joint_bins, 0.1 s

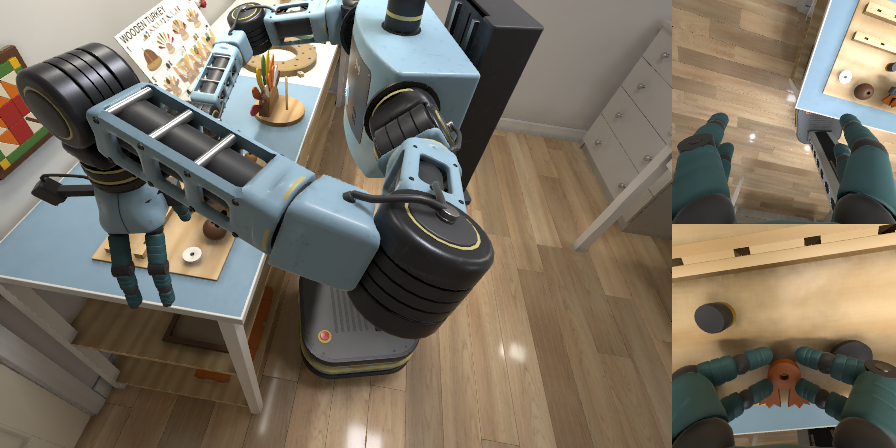R joints 77 22 -98 95 -103 78 7, 429 -30 804, 0 0 -100, -37 -93 0, 18, tips 19 -17 109, 19 17 109, -19 19 110, -19 -19 110. L joints 141 70 -124 107 -71 99 -56, 420 344 1073, 0 0 -100, 0 -100 0, 112, tips 19 66 131, 19 -66 131, -19 -66 131, -19 66 131. Torso joints 669. Base. Camera 258 643 1468, -13 -64 -75, -99 11 8

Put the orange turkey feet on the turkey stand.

129 134 128 131 130 127 111 43 128 128 128 128 128 128 128 128 128 128 128 128 128 128 128 128 128 128 128 255 128 128 128 128 128 128 128 128 128 128 128 128 128 128 128 128
